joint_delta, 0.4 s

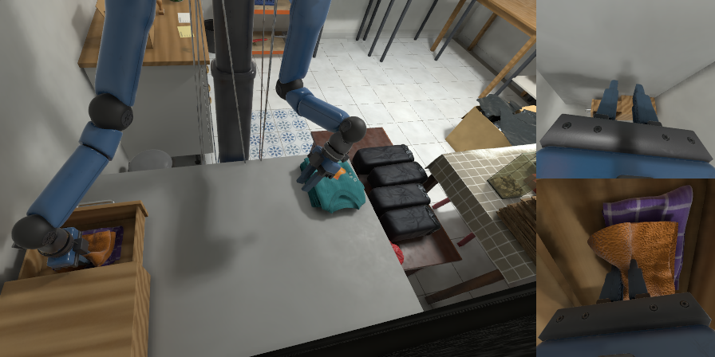R joints 25 34 44 -3 -82 -122, 547 -445 86, -8 -1 -100, -99 -12 8, 14. L joints 25 -13 121 36 -103 -92, 384 218 209, 27 -51 -82, 95 27 15, 27. Torso joints 806. Base. Camera 854 -11 900, -58 13 -81, 9 99 10

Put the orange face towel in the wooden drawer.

R508469554524517488520 L500500500500500500500 B500500500
